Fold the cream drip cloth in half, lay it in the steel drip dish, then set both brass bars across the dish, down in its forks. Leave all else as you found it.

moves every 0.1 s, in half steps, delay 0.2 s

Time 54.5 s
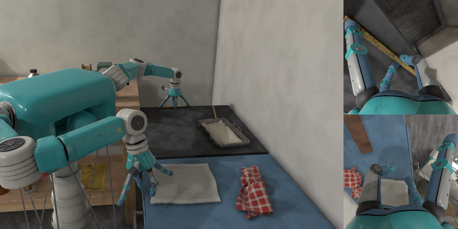C523 R484638428522597487437524573031t500478623i593500611m500522623r407500611e413595394 L507675691500600501477500597005t500506622i591500613m500488621r411500614e453603646

hold
hold
L498482500
L500456496
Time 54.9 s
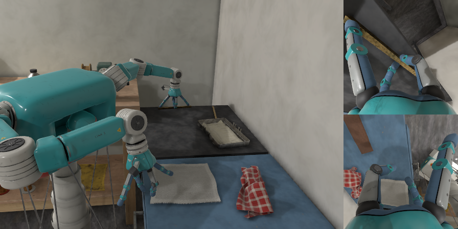C523 R484638428522597487437524573031t500478623i593500611m500522623r407500611e413595394 L507675691500600500477500597005t500506622i591500613m500488621r411500614e453604646

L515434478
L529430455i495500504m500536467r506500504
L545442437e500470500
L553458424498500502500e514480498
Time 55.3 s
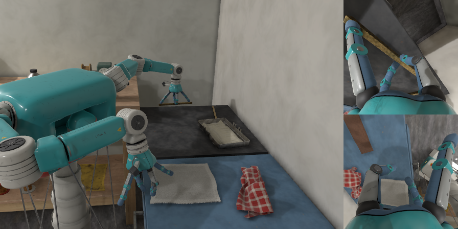C523 R484638428522597487437524573031t500478623i593500611m500522623r407500611e413595394 L510664686501600500477500597004t500506622i591500613m500488621r412500615e451596647

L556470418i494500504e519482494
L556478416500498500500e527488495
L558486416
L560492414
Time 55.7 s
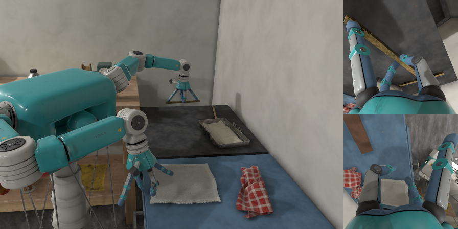C523 R484638428522597487436524573031t500478623i593500611m500522623r407500611e413595394 L522658669500600499476500597005t500506622i590500614m500488621r412500615e454593646

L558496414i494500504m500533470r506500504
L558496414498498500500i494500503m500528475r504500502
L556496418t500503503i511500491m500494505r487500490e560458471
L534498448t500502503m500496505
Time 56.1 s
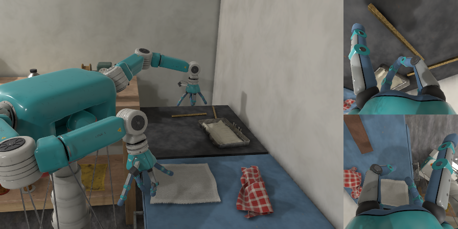C523 R484638428522597487437524573031t500478623i593500611m500522623r407500611e413595394 L535657651500600499475501597000t500501620i583500618m500495618r418500619e465588643

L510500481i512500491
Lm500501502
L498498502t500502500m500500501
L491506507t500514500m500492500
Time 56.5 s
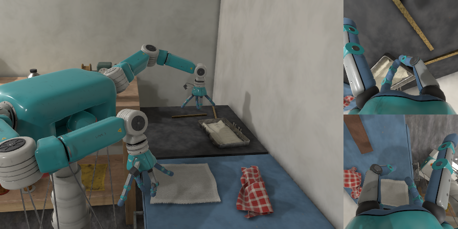C523 R484638428522597487436524573031t500478623i593500611m500522623r407500611e413595394 L540658644500600499475501597000t500504623i596500609m500491623r405500609e470584640

L482516520t500518500m500487500e492496503
L473522529502500500500e487492505
L472524531e487494505
L475526529e494492501
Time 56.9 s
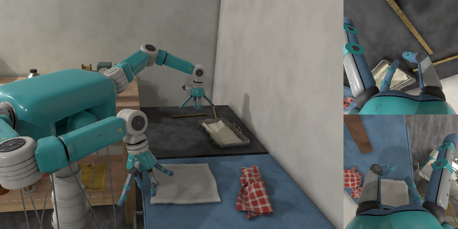C523 R484638428522597487436524573031t500478623i593500611m500522623r407500611e413595394 L536661647500600499475501597024t500519623i596500608m500482623r404500609e468583641

L475530529e496492500
L479534522e504492496
L486540515e517494492
L493542507e528496487
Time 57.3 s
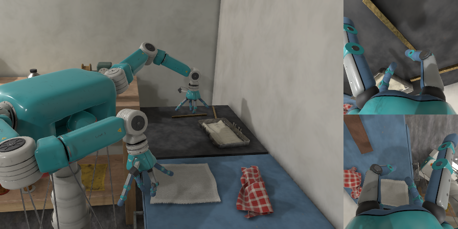C523 R484638428522597487437524573031t500478623i593500611m500522623r407500611e413595394 L531668653500600500475500597030t500522623i596500608m500478623r404500609e467581641

L498538502e530496485
L500524500
Lt500503502m500505500
Lt500505502
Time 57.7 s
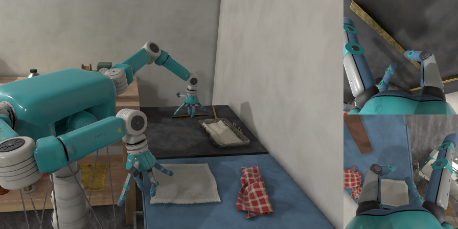C523 R484638427522597487437524573031t500478623i593500611m500522623r407500611e413595394 L530673654500600501474499597028t500520621i596500608m500478623r404500609e471581639

Lm500505500
Lm500506500
Lt500506503m500505500
Lt500507504m500506500
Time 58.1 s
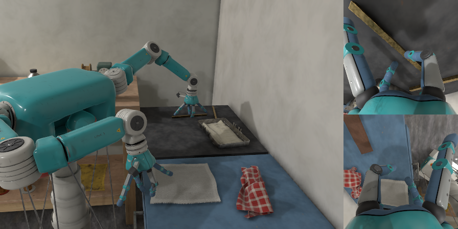C523 R483638427522597487437524573031t500478623i593500611m500522623r407500611e413595394 L530674654500600501474499597022t500519620i596500608m500484623r404500609e472580638

Lm500506500
Lm500506500
Lm500506500
Lm500506499
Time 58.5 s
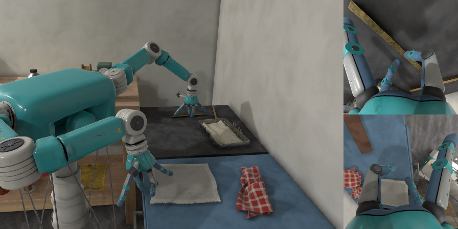C523 R483638427522597487437524573031t500478623i593500611m500522623r407500611e413595394 L530674654500600501474499597016t500520620i596500608m500490624r404500609e472580638

Lt500505503m500504498
Lt500496500i497500502m500515490r502500502
Lt500486494i495500504m500526477r505500504
Lt500477487i495500504m500532465
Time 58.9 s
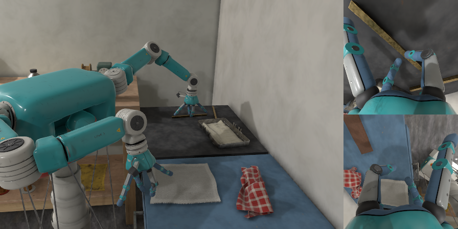C523 R483638427522597487437524573031t500478623i593500611m500522623r407500611e413595394 L530674654500600502474499597008t500519619i595500609m500498621r404500609e472580638

Lt500480488i495500504m500522476r505500504
Li495500504m500519480r505500504
Lt500482489i494500504m500518480r505500504
Li494500504m500517479r506500504
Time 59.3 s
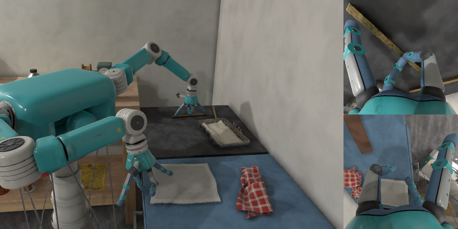C523 R484638428522597487437524573031t500478623i593500611m500522623r407500611e413595394 L530674655500600502474498597000t500516618i590500613m500509613r409500613e472581638

Lt500482489i494500504r506500504
Lt500482490i494500503m500516480r506500503
Li494500503m500515481r505500503
Li494500503m500515482r504500502
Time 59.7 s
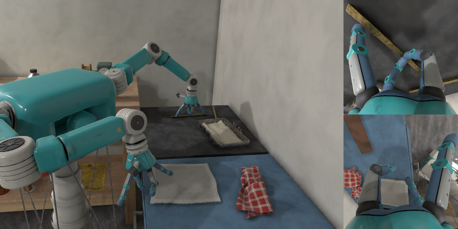C523 R484638428522597487437524573031t500478623i593500611m500522623r407500611e413595394 L530675655500600502475499597000t500518617i583500618m500510612r417500618e472581638

Lm500514482r505500503
Lt500482490i496500502r504500502
Lr504500502
Lm500514483
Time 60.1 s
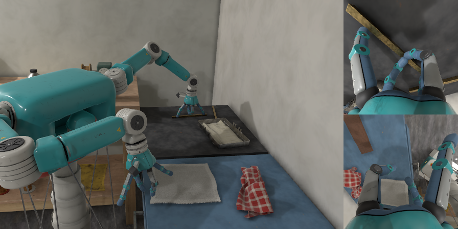C523 R484638428522597487437524573031t500478623i593500611m500522623r407500611e413595394 L530674655500600501475499597000t500518618i578500620m500510611r419500619e472581638

Lr504500502
hold
Lr504500502
hold
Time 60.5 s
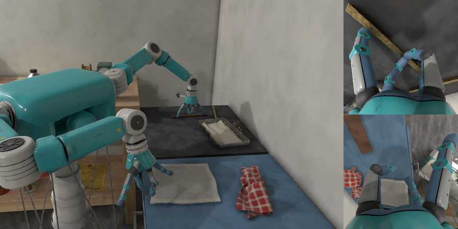C523 R484638428522597487437524573031t500478623i593500611m500522623r407500611e413595394 L530675655500600501475499597000t500518617i577500621m500510611r419500619e472581638

Lt500482491
Lm500513484r504500502
hold
Lr504500502
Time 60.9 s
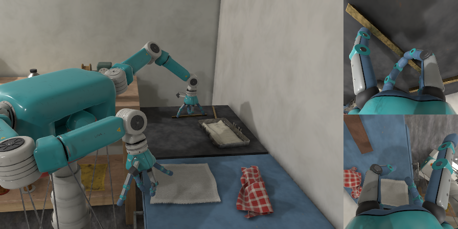C523 R484638428522597487437524573031t500478623i593500611m500522623r407500611e413595394 L530674655500600501475499597000t500518618i577500621m500510611r419500620e472581638

Li498500501
Lr504500502
Lt500482490r504500502
Lm500507493
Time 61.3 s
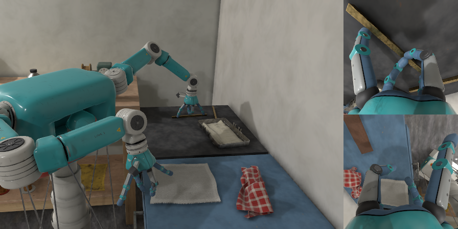C523 R484638428522597487437524573031t500478623i593500611m500522623r407500611e413595394 L530674655500600501475499597000t500518618i577500621m500511609r420500620e472581638

Lt500483490m500498505
Lm500496508
Lt500482490m500498505
Lm500500501
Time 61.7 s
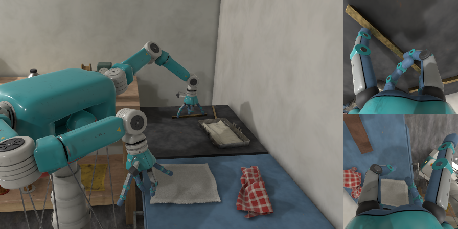C523 R484638428522597487437524573031t500478623i593500611m500522623r407500611e413595394 L530674655501600501474499597000t500517618i577500621m500520601r420500620e472581638

hold
Lm500500502
hold
Lm500500502
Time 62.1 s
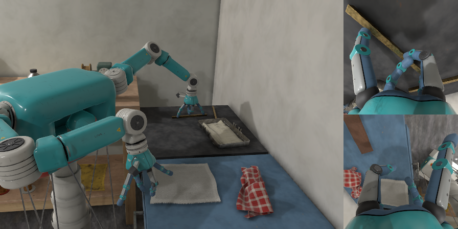C523 R484638428522597487437524573031t500478623i593500611m500522623r407500611e413595394 L530674655501600501474499597000t500516618i577500621m500521601r420500620e472581638

hold
hold
Lt500482489
hold
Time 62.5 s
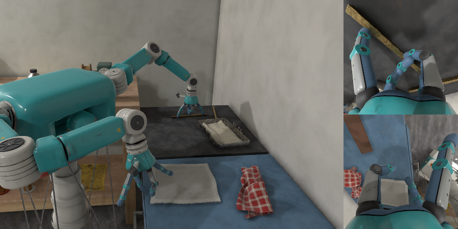C523 R484638428522597487437524573031t500478623i593500611m500522623r407500611e413595394 L530674655501600501474499597000t500516618i577500621m500521601r420500620e472581638

hold
hold
hold
hold
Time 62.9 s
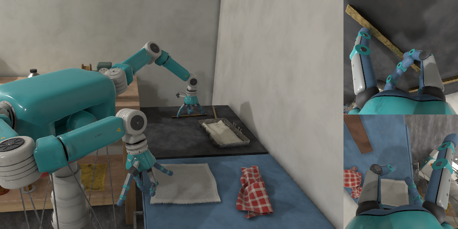C523 R484638428522597487437524573031t500478623i593500611m500522623r407500611e413595394 L530674655501600501474499597000t500516618i577500621m500522601r420500620e472581638

Le513496491
hold
Lt500483490i498500501
Lt500487494m500495507r505500502
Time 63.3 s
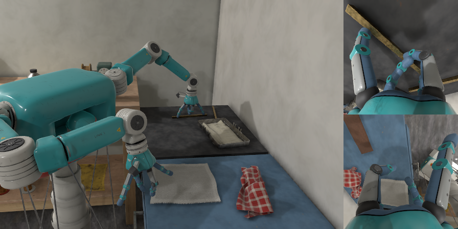C523 R484638428522597487437524573031t500478623i593500611m500522623r407500611e413595394 L530674655501600501474499597000t500516618i577500621m500522601r420500620e473580638

Lt500489495m500493509
Lt500483490i499500501m500499502
Lt500482489m500501500
hold
